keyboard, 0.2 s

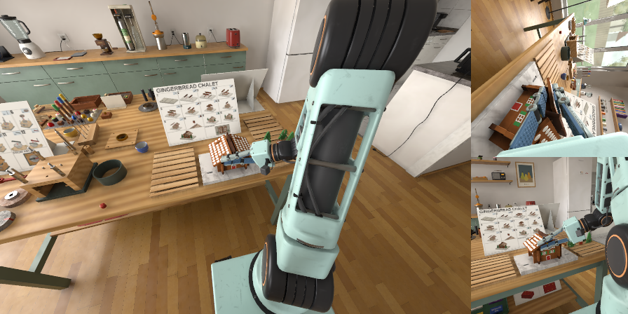R -32 468 432, -89 42 19, -45 -89 -13, 17. Base. Camera 1387, 0 72 70, 100 0 0

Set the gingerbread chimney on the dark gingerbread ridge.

> d23 r8 s14 i1 q1 l1 z3
